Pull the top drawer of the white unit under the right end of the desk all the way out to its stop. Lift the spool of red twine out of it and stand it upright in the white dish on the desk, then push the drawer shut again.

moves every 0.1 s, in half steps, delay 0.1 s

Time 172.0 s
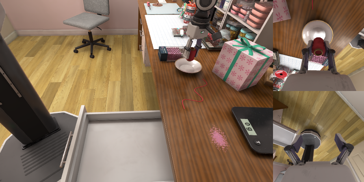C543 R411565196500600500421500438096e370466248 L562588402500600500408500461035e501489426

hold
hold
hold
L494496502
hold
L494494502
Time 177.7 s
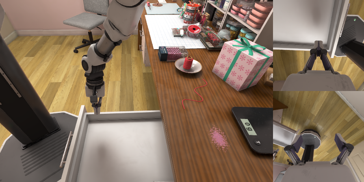C543 R411565196500600500421500438096e370466248 L456633356495597477401492490000e497515348

L417528513496504476500
L412530517496506474500
L408534521494506471500
L408540525491506467500
L412550525491506465500
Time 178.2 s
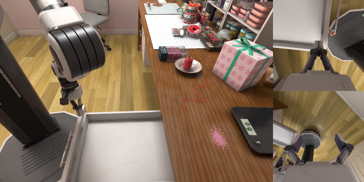C543 R411565196500600500421500438096e370466248 L435641360515595474401514494000e464545324

L426560522491504467500
L453572514494502473500
L477576508498500480500
L498562504501500488500
L506538502
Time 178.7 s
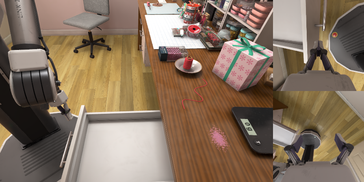C543 R411565196500600500421500438096e370466248 L419658365538587467408539496000e433569327

L504518500500500498500
hold
hold
hold
hold
